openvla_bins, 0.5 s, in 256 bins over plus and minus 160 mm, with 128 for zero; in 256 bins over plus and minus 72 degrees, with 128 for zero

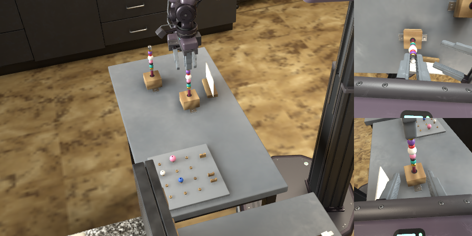R 34 -191 1617, 12 94 -31, -99 11 -4, 50. L 37 -182 1526, 5 74 67, -20 -65 73, 11. Base. Camera 1067, -5 -74 -67

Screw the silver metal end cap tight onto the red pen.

128 126 128 128 128 128 116 128 129 128 128 128 128 1 128 128 128
